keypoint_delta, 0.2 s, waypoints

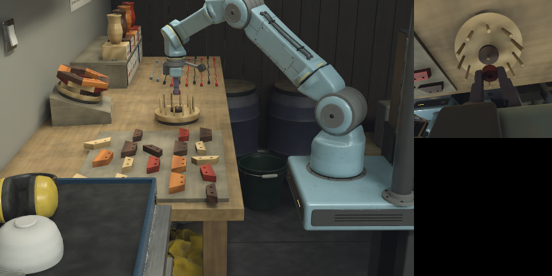R -108 496 1851, 0 100 0, -1 0 100, 23. Camera 603, 0 34 94, 100 0 0

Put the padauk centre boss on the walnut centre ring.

R500505500500500523500500477
